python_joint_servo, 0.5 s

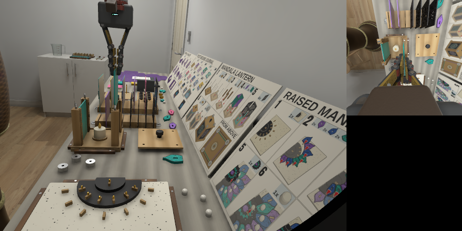R joints -15 16 33 94 0 36 -95, 556 142 245, 0 0 -100, 94 35 0, 2. Torso joints 413. Base. Camera 868 -489 359, -18 92 -34, 97 22 9
arm.servo_j([-0.263, 0.284, 0.575, 1.646, -0.007, 0.632, -1.659])
arm.gripper.move(0.002)
torso.move(0.413)
base.move(0.000, 0.000, 0.000)

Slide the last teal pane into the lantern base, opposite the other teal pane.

arm.servo_j([-0.263, 0.312, 0.591, 1.635, -0.007, 0.600, -1.659])
arm.gripper.move(0.000)
